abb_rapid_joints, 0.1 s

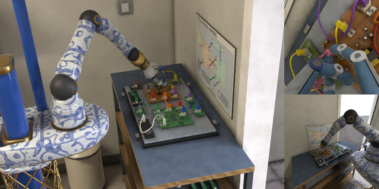R joints -58 49 -19 98 -65 18 -77, 575 327 68, 65 -4 -76, -76 -11 -65, 17, tips 0 28 102, 12 -1 147, -9 -2 146. Torso joints 590. Base. Camera 122 -1495 1053, 15 86 -49, 98 -21 -6
MoveAbsJ [-57.7,48.8,-18.9,97.8,-65.2,18.5,-77.1], vmax, fine, tool0;
g_MoveTo 16.9;
Set_thumb [0.0,28.2,102.2];
Set_index [11.9,-0.7,147.2];
Set_middle [-9.0,-2.0,146.1];
Set_torso [589.6];
Set_base [0.0,0.0,0.0];

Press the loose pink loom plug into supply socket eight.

MoveAbsJ [-41.6,47.0,-1.1,92.3,-52.5,26.4,-98.7], vmax, fine, tool0;
g_MoveTo 1.7;
Set_thumb [0.0,28.1,102.2];
Set_index [0.0,1.0,143.3];
Set_middle [0.8,-0.4,142.4];
Set_base [0.0,-0.2,0.0];
